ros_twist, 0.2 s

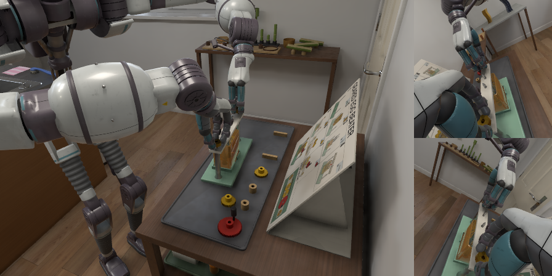R 637 99 156, -2 4 -100, -16 99 4, 17, tips 22 41 152, 34 78 154, 9 78 153. L 560 299 156, 4 -4 -100, -59 80 -5, 17, tips 23 -38 152, 33 -75 154, 8 -74 154. Base. Camera 1102 -402 605, -59 60 -54, 74 67 -6

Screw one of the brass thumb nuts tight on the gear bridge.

right_twist: {linear: {x: -0.003, y: 0.000, z: -0.003}, angular: {x: 0.01, y: 0.00, z: -1.05}}
right_gripper: {position: 0.002}
right_thumb: {thumb_x: 0.000, thumb_y: 0.000, thumb_z: 0.000}
right_index: {index_x: 0.000, index_y: 0.000, index_z: 0.000}
right_middle: {middle_x: 0.000, middle_y: 0.000, middle_z: 0.000}
left_twist: {linear: {x: 0.000, y: 0.000, z: 0.000}, angular: {x: -0.01, y: 0.01, z: -1.06}}
left_gripper: {position: 0.002}
left_thumb: {thumb_x: 0.000, thumb_y: 0.000, thumb_z: 0.000}
left_index: {index_x: 0.000, index_y: 0.000, index_z: 0.000}
left_middle: {middle_x: -0.002, middle_y: 0.005, middle_z: -0.002}
cmd_vel: {linear: {x: 0.000, y: 0.000}, angular: {z: 0.00}}
